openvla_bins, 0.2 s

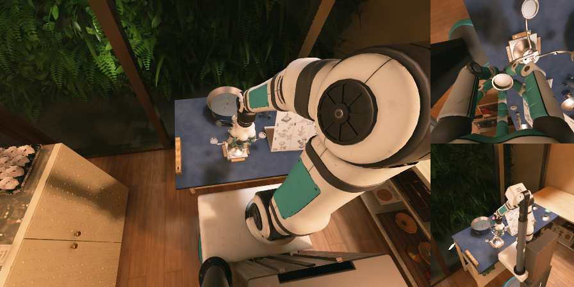R 110 -4 756, -1 52 85, 88 -39 25, 34, tips 0 -24 146, 24 -8 146, 15 20 146, -14 20 146, -23 -8 146. Base. Camera 896, 0 -53 -85

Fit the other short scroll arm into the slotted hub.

144 140 142 128 142 148 30 128 128 128 128 128 128 128 128 128 128 128 128 128 128 128 128 128 128
